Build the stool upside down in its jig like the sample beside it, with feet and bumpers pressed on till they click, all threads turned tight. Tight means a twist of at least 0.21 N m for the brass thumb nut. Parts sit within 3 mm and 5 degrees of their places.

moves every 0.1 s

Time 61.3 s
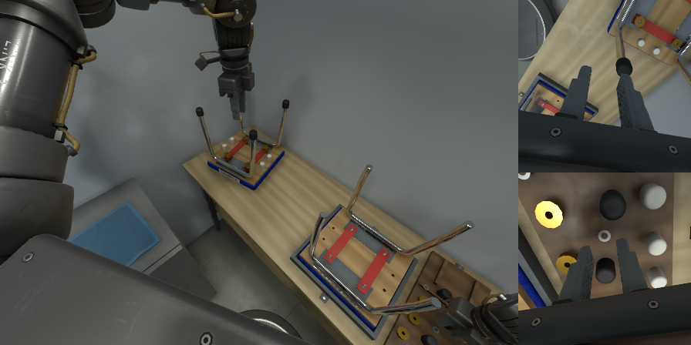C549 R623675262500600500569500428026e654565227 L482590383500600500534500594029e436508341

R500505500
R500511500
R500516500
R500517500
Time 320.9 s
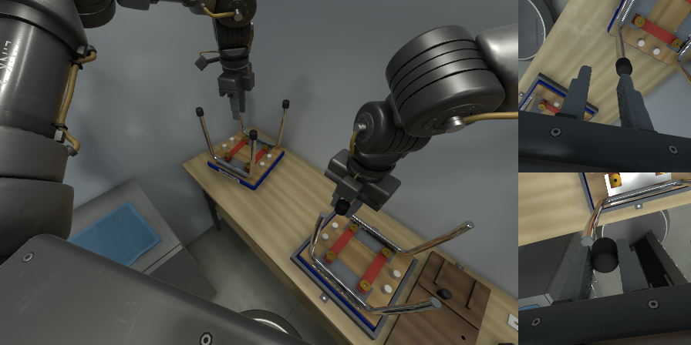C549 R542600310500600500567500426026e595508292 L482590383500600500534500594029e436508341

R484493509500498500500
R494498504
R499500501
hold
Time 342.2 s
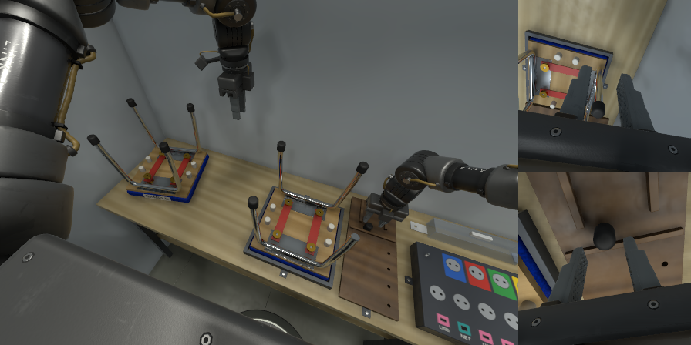C549 R599673339500600500593500462040e614565293 L482590383500600500534500594029e436508341

hold
R500500500500500500500
hold
hold
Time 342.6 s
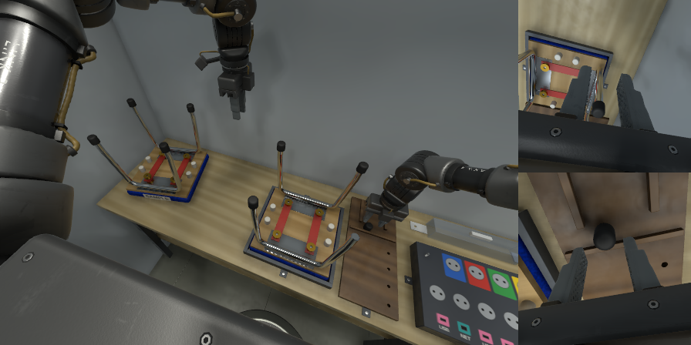C549 R599673339500600500593500463040e614565293 L482590383500600500534500594029e436508341

R500506500
R500513500
R500519499
R500521500
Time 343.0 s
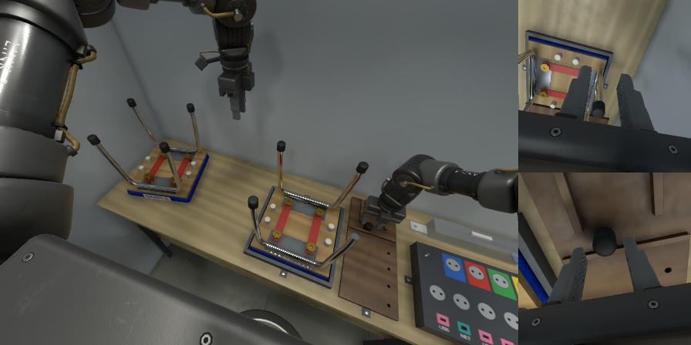C549 R599678339500600500593500463040e613568294 L482590383500600500534500594029e436508342

R500520500
R500515500
R500508500
hold
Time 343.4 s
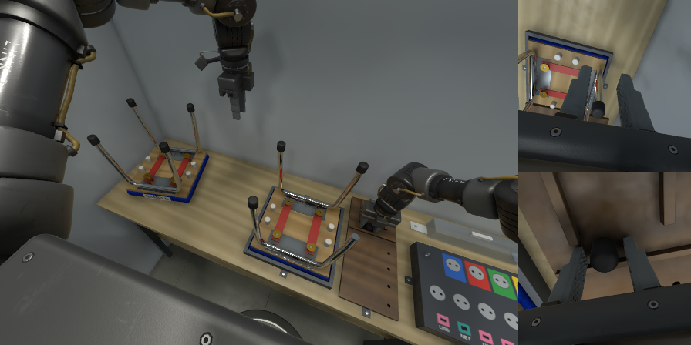C549 R599684339500600500593500463040e610574294 L482590383500600500534500594029e436508341

hold
R499500499500500499460
hold
R500499500500500500500
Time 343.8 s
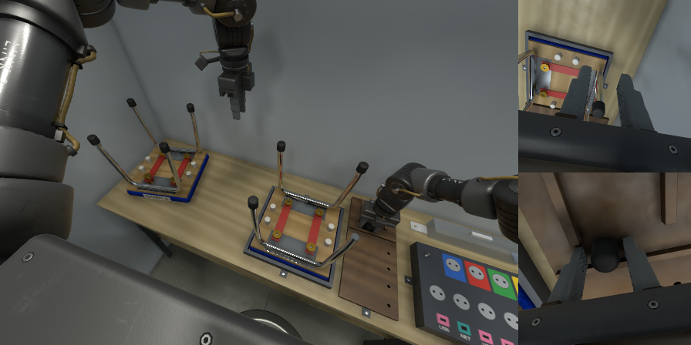C549 R599685339501600500593500463033e610574294 L482590383500600500534500594029e436508341

hold
hold
hold
hold
hold
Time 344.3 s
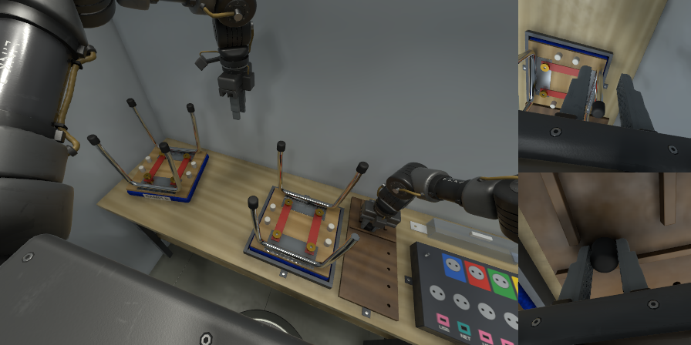C549 R599684339500600500593500463026e610573294 L482590383500600500534500594029e436508341

R500492500
R499482499
R495471496
R490464492
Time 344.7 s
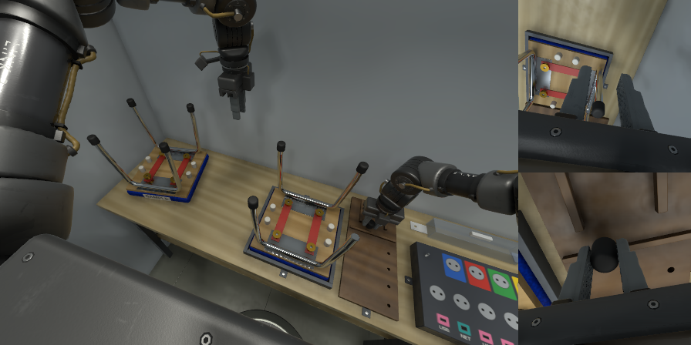C549 R598676338500600500593500463026e613568293 L482590383500600500534500594029e436508341

R484459487
R478457482
R474456479
R473455478
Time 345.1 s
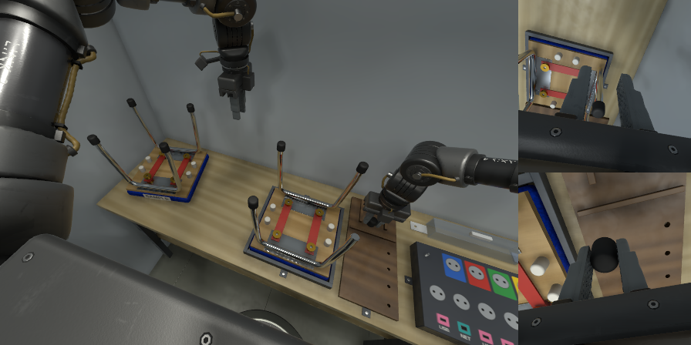C549 R588658331500600501593500463026e619556290 L482590383500600500534500594029e436508341

R473455478
R473456478
R472455477
R472455477
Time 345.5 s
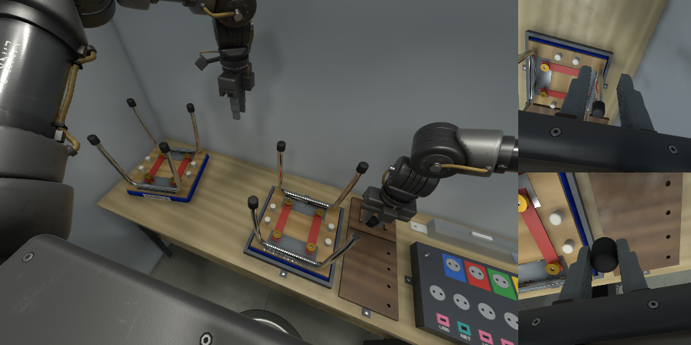C549 R579641322500600501593500463026e621544289 L482590383500600500534500594029e436508341

R472455477
R471455477e489465501
R472455478e487462500
R471454478e483453498
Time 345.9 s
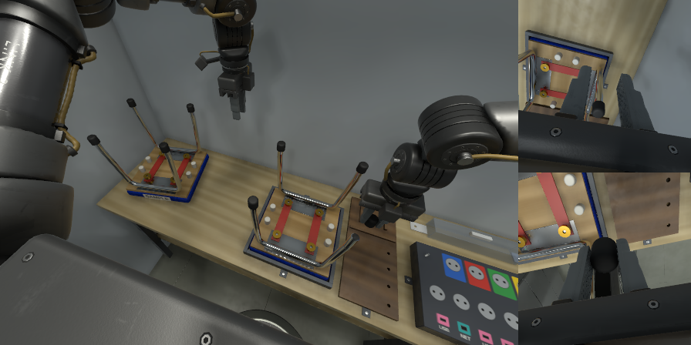C549 R566620312501600501593500463026e617529288 L482590383500600500534500594029e436508341

R471455477e481453496
R472455477e482457494
R473459479e483466494
R475464480e485469493
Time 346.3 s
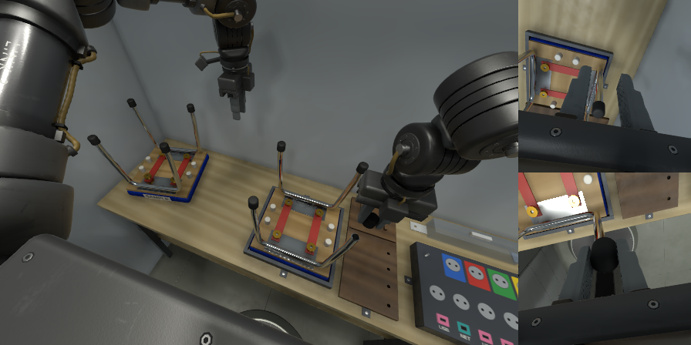C549 R555602303501600501593500463026e610512286 L482590383500600500534500594029e436508342

R481477485
R488488491
R494496496
hold
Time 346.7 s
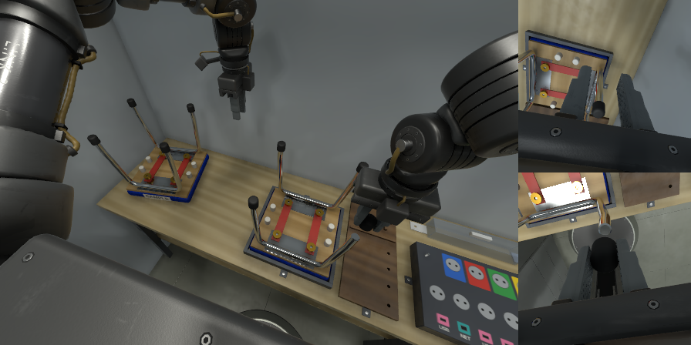C549 R551598299500600500593500463026e606506285 L482590383500600500534500594029e436508341

hold
hold
hold
R500505500
R500512500
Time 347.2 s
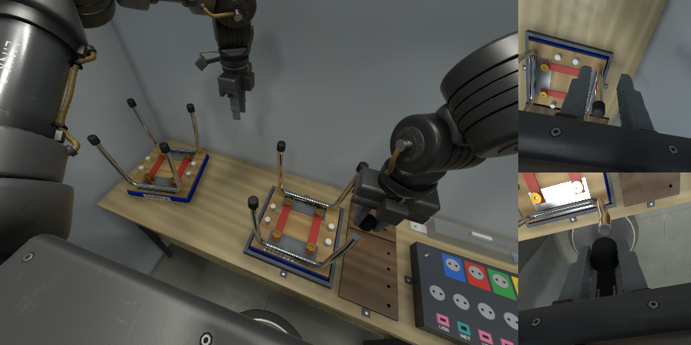C549 R551598300500600500593500463026e606506285 L482590383500600500534500594029e436508342

R500519500
R500523500
R501522500
R501520499
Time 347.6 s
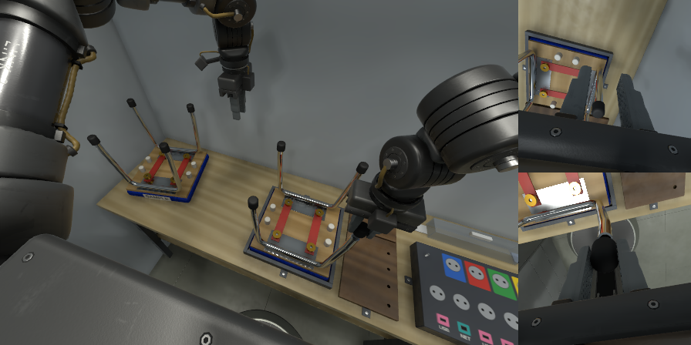C549 R551607299500600500593500463026e606513289 L482590383500600500534500594029e436508341

R500518499
R500516499
R500515500
R500514500
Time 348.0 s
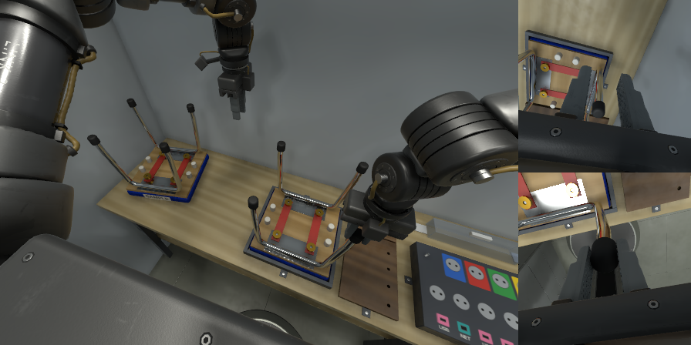C549 R551614299500600500593500463026e606519292 L482590383500600500534500594029e436508342

R500513500
R500512500
R500512500
R500514500
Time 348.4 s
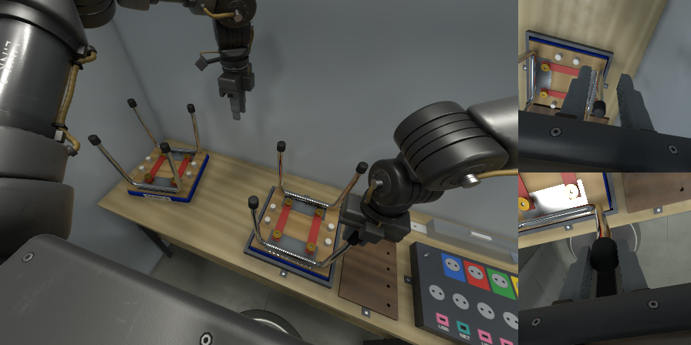C549 R551617300500600501593500463026e606522294 L482590383500600500534500594029e436508342

hold
R500514500
hold
hold
R500509500
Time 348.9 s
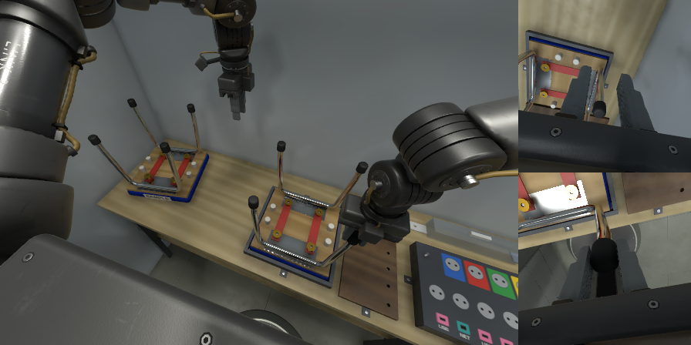C549 R551617300501600501593500463026e605522295 L482590383500600500534500594029e436508342

R500505500e499501501
R500501500e499496499
R500498499e500496499
hold
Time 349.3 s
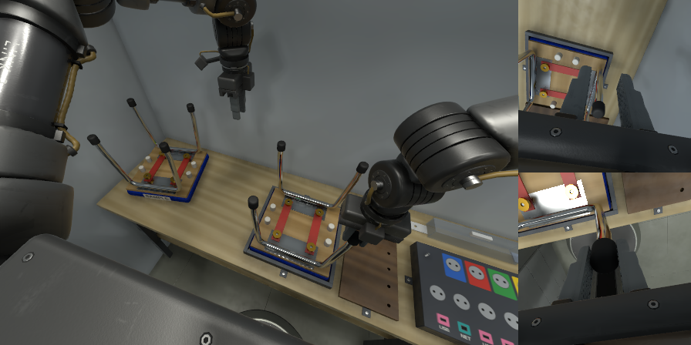C549 R551617299500600501593500463026e605521293 L482590383500600500534500594029e436508341

hold
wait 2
R499497499499500501514
hold
hold
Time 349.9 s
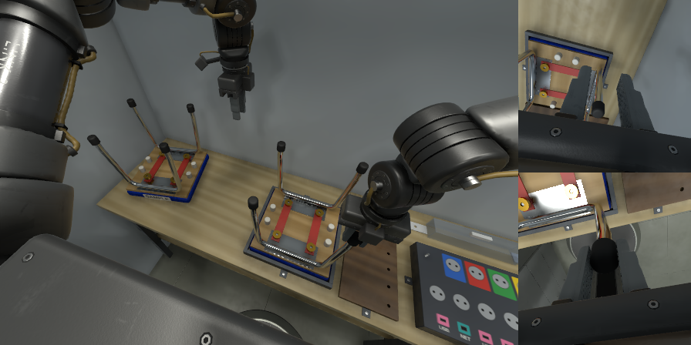C549 R551617299500600500593500463027e605521293 L482590383500600500534500594029e436508341

hold
R500500499
hold
R501497500
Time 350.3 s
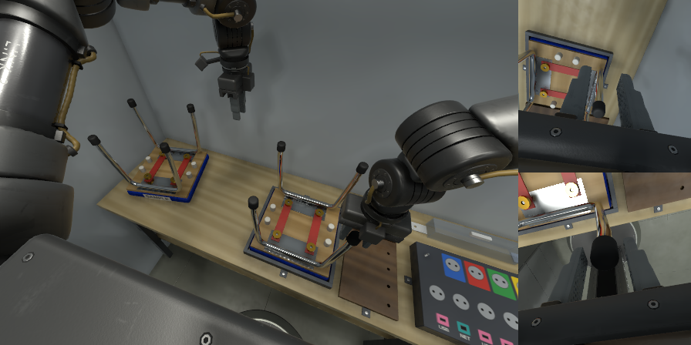C549 R551616299500600500593500463040e605521293 L482590383500600500534500594029e436508342

R500489500
R502481498
R506475495
R513473489
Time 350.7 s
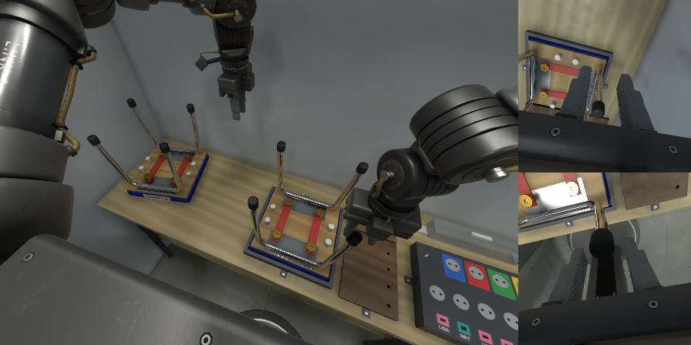C549 R552609298500600500593500463040e607515289 L482590383500600500534500594029e436508341

R521473482
R525477479
R524483480
R517489486e516490478
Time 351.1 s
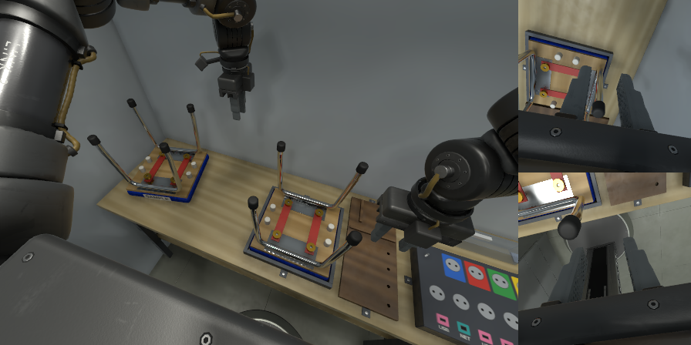C549 R561600291500600500593501463040e617508278 L482590383500600500534500594029e436508342

R507496494
R500499499
hold
hold
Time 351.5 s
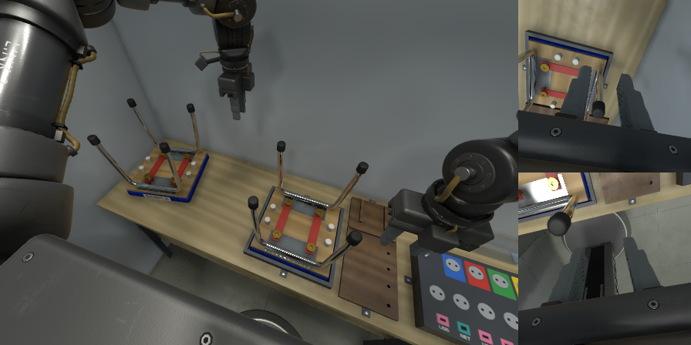C549 R563599289500600500593500463040e619507275 L482590383500600500534500594029e436508341

hold
R501500499
hold
hold
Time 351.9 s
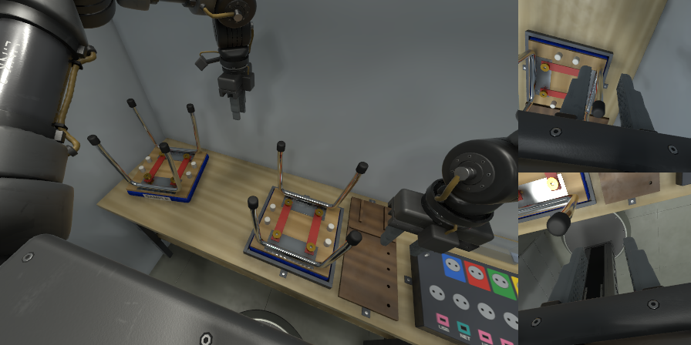C549 R563599289500600500593500463040e618507275 L482590383500600500534500594029e436508342

hold
hold
hold
hold
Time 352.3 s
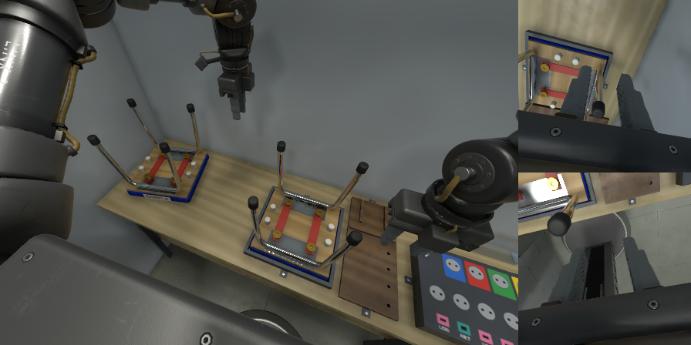C549 R563599289500600500593500463040e619507275 L482590383500600500534500594029e436508341

hold
hold
hold
hold
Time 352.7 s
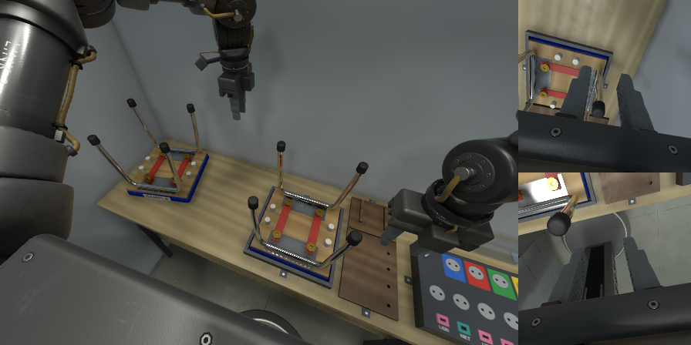C549 R563599289500600500593500463040e619507275 L482590383500600500534500594029e436508341

hold
hold
hold
hold
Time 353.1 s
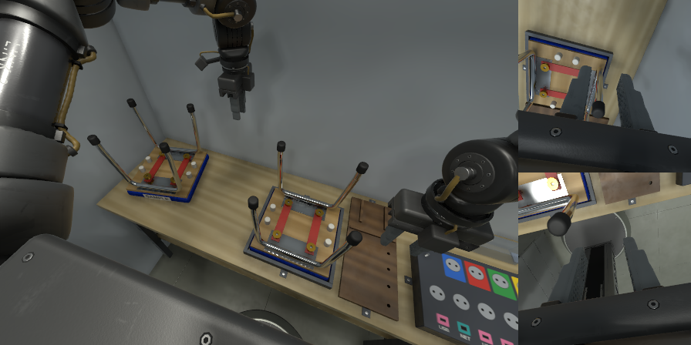C549 R563599289500600500593500463040e619507275 L482590383500600500534500594029e436508341

done
